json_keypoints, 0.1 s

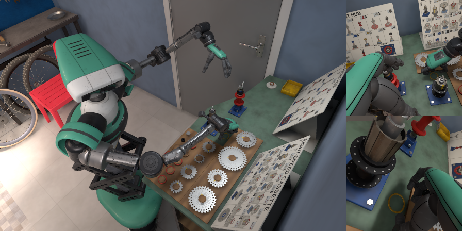R 627 101 24, 0 0 -100, 51 86 0, 32, tips 16 14 108, 16 79 109, 6 43 74, -10 41 66, -21 39 59. L 553 276 271, -11 -41 -90, -96 28 -1, 96, tips 15 12 123, 21 -106 124, 4 -106 125, -13 -107 122, -28 -104 102. Base. Camera 609 -644 995, -21 64 -74, 97 20 -10
{"right": {"points": [627.3, 101.7, 143.5, 614.0, 79.0, 23.6, 640.7, 123.5, 23.4], "thumb": [15.6, 14.5, 108.3], "index": [15.5, 79.5, 108.9], "middle": [6.1, 43.4, 74.2], "ring": [-9.8, 40.7, 65.9], "little": [-21.2, 38.6, 59.1]}, "left": {"points": [565.9, 326.1, 379.6, 497.0, 292.6, 270.6, 608.3, 260.0, 271.9], "thumb": [15.1, 12.0, 123.1], "index": [21.1, -105.7, 124.2], "middle": [4.0, -106.2, 125.3], "ring": [-12.5, -106.9, 121.5], "little": [-28.1, -104.4, 102.2]}, "base": [0.0, 0.0, 0.000]}

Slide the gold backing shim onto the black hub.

{"right": {"points": [627.0, 103.1, 143.2, 613.8, 81.0, 23.1, 641.8, 124.9, 23.3], "thumb": [15.4, 14.9, 108.6], "index": [15.3, 79.6, 108.9], "middle": [6.3, 43.3, 74.2], "ring": [-10.0, 40.8, 65.7], "little": [-20.9, 38.6, 59.0]}, "left": {"points": [566.0, 326.2, 380.1, 497.1, 292.7, 271.1, 608.4, 260.1, 272.4]}, "base": [0.1, 0.0, 0.000]}
